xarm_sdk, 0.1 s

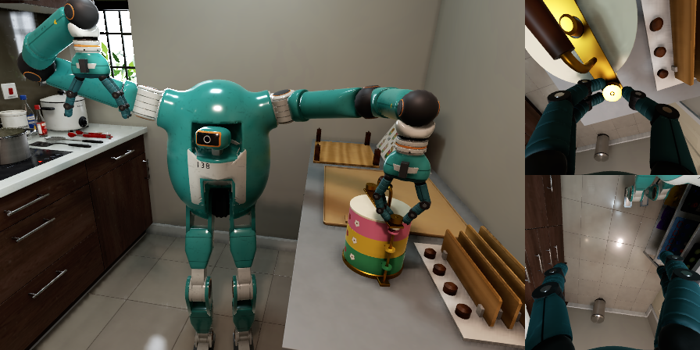R 289 -301 356, 0 0 -100, 0 100 0, 126, tips 0 -75 146, 12 74 147, -12 74 147. L 564 421 187, 0 1 -100, 60 80 1, 22, tips 0 21 145, 12 -17 146, -12 -19 146. Base. Camera 1173 67 519, -93 8 -36, 7 100 3
right.set_servo_cartesian([288.7, -300.9, 356.3, -179.8, -0.2, 180.0])
right.set_gripper_position(850)
right.move_thumb(0.0, -74.9, 145.6)
right.move_index(11.5, 73.6, 146.7)
right.move_middle(-11.5, 73.6, 146.7)
left.set_servo_cartesian([563.9, 421.1, 187.1, 179.7, -0.1, 143.3])
left.set_gripper_position(150)
left.move_thumb(0.0, 21.2, 145.3)
left.move_index(11.5, -17.5, 146.0)
left.move_middle(-11.5, -18.6, 146.3)
base.move(0.0, 0.0, 0.0)

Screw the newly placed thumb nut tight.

right.set_servo_cartesian([288.5, -300.9, 356.5, -179.8, -0.1, 180.0])
left.set_servo_cartesian([563.0, 420.6, 187.1, 179.7, -0.1, 167.8])
left.set_gripper_position(186)
left.move_thumb(0.0, 22.5, 144.3)
left.move_index(11.5, -21.4, 146.0)
left.move_middle(-11.5, -22.6, 146.3)
